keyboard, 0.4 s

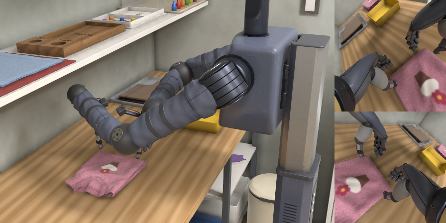R -116 736 1393, -20 98 -9, -10 7 99, 46, tips 15 16 124, 21 77 125, 4 77 125, -13 78 122, -28 80 109. L -232 734 1455, 4 98 -21, -58 -15 -80, 46, tips 15 -16 124, 21 -77 125, 4 -77 126, -13 -78 122, -28 -80 109. Base. Camera 798, -1 39 92, 100 2 0

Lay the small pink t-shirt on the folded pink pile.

R> a9 f13 w10 i2 l1 x1 L> a5 f9 s5 i3 q2 l2
